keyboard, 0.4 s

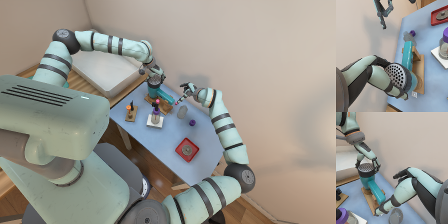R 139 600 443, -56 82 10, 17 0 99, 61, tips 13 -11 103, 13 89 104, 5 36 62. L 9 649 550, -18 98 -3, -97 -18 -17, 73, tips 13 5 105, 18 -81 106, 3 -81 105. Base. Camera 835, 11 87 48, 99 -13 0

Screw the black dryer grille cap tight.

R> x1 L> a2 f1 e46 x14 thumb 0 22 1 index 1 -13 0 middle 0 -10 1
